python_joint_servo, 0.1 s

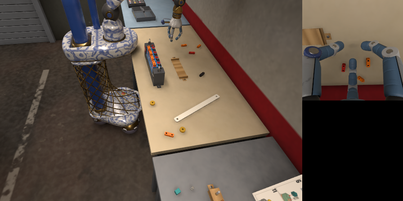R joints 13 28 8 110 -6 45 -58, 477 -50 963, -5 -1 -100, 55 84 -3, 40, tips 0 -28 147, 24 14 147, -24 14 147. Torso joints 586. Base. Camera 72 -1174 1607, 15 64 -75, 98 -19 3
arm.servo_j([0.231, 0.480, 0.144, 1.926, -0.109, 0.790, -1.014])
arm.gripper.move(0.040)
arm.move_thumb(0.000, -0.028, 0.147)
arm.move_index(0.024, 0.014, 0.147)
arm.move_middle(-0.024, 0.014, 0.147)
torso.move(0.586)
base.move(0.000, 0.000, 0.000)

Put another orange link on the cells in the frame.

arm.servo_j([0.205, 0.609, 0.202, 1.774, -0.168, 0.796, -1.158])
arm.move_index(0.024, 0.014, 0.146)
